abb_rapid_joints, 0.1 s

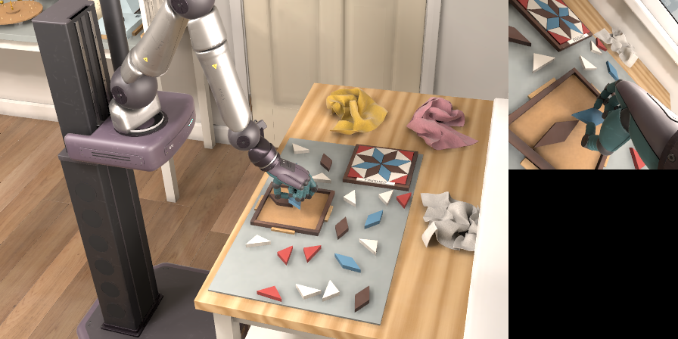R joints 15 39 6 127 -29 -23 6, 468 -8 43, -1 1 -100, 97 22 -1, 15, tips 17 26 106, 17 67 108, 6 44 66, -10 41 59, -22 41 54. Torso joints 685. Base. Camera 891 -1338 1123, -30 76 -57, 94 32 -7
MoveAbsJ [15.1,39.5,6.3,126.9,-29.2,-22.6,6.2], vmax, fine, tool0;
g_MoveTo 14.7;
Set_thumb [17.1,25.8,106.3];
Set_index [17.2,67.3,107.8];
Set_middle [6.3,43.6,66.5];
Set_ring [-9.9,41.4,59.3];
Set_little [-21.7,40.6,53.9];
Set_torso [684.9];
Set_base [0.0,0.0,0.0];

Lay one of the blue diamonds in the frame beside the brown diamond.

MoveAbsJ [-5.3,40.0,-2.7,131.0,-2.2,-28.0,3.4], vmax, fine, tool0;
g_MoveTo 11.9;
Set_thumb [16.9,27.1,105.3];
Set_index [17.2,64.3,106.7];
Set_middle [6.3,43.7,66.4];
Set_ring [-10.0,41.0,60.0];
Set_little [-21.4,40.6,53.9];
Set_base [0.0,0.1,0.0];
